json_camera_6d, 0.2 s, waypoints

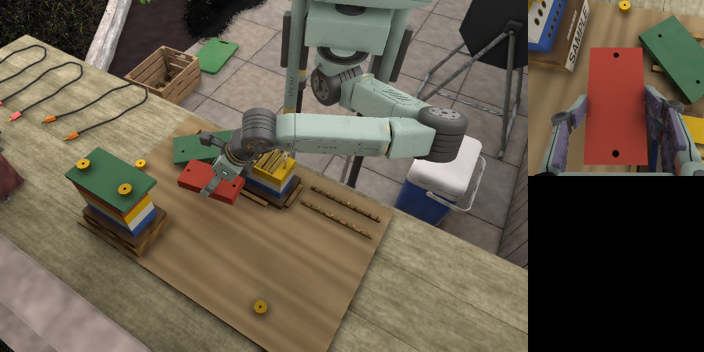R -124 7 901, -46 38 80, 38 -73 57, 74. Base. Camera 824, 0 -61 -80
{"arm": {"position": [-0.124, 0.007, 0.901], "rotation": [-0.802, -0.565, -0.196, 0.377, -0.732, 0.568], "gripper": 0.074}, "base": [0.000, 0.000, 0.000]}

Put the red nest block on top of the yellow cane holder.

{"arm": {"position": [-0.100, -0.028, 0.865], "rotation": [-0.788, -0.590, -0.178, 0.414, -0.720, 0.557], "gripper": 0.064}, "base": [0.000, 0.000, 0.000]}
